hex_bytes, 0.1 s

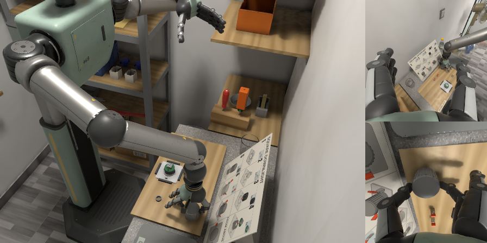R 55 1024 612, 0 100 1, -95 0 31, 52, tips 0 -36 145, 23 91 138, 0 33 146, -23 91 138. L 73 484 960, 40 41 -82, -92 16 -36, 126, tips 0 76 145, 23 -74 147, 0 -74 147, -23 -74 147. Camera 1085, 1 69 73, 100 -2 0

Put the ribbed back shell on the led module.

7E680C7A77FF8007ABB548008008008007E28138008008008007E2813800800800800800800000800800800800800800800800800800800800
